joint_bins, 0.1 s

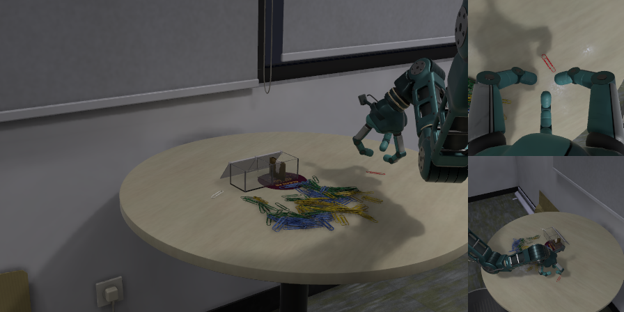R joints 39 30 96 45 -108 98, 515 -243 58, 26 -15 -95, -52 -85 -1, 32, tips 0 -25 136, 21 12 137, -21 12 137. Torso joints 547. Camera -437 793 524, 80 -50 -32, -53 -85 0

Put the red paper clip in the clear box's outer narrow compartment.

127 131 121 127 128 128 56 128 128 128 128 128 128 128 128 128 128
